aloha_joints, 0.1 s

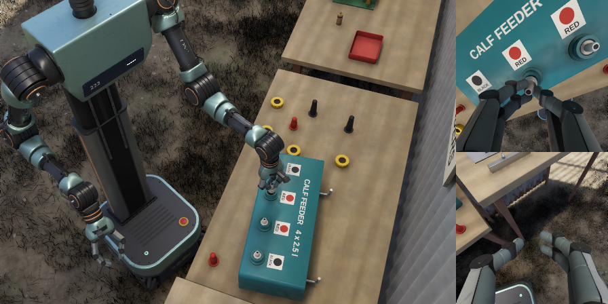R joints -29 12 113 -7 -46 117, 402 -321 172, 63 -16 -76, -25 -97 -1, 26, tips 0 -22 146, 12 21 147, -12 21 146. L joints 31 -3 62 -6 -92 87, 586 230 202, 2 6 -100, -7 -100 -6, 2, tips 0 9 145, 12 -13 147, -12 -7 146. Torso joints 917. Base. Camera 1172 -494 1685, -43 39 -81, 70 71 -3
[0.546, -0.044, 1.085, -0.099, -1.608, 1.523, 0.01, 0.000, 0.009, 0.145, 0.012, -0.013, 0.147, -0.012, -0.007, 0.146, -0.506, 0.203, 1.966, -0.116, -0.795, 2.039, 0.21, 0.000, -0.022, 0.146, 0.012, 0.021, 0.147, -0.012, 0.021, 0.146, 0.917, 0.000, 0.000, 0.000]

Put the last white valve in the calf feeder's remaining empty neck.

[0.546, -0.042, 1.045, -0.097, -1.567, 1.526, 0.00, 0.000, -0.001, 0.141, 0.012, 0.001, 0.141, -0.012, -0.005, 0.145, -0.506, 0.203, 1.966, -0.116, -0.795, 2.039, 0.21, 0.000, -0.022, 0.146, 0.012, 0.021, 0.147, -0.012, 0.021, 0.146, 0.917, 0.000, 0.000, 0.000]
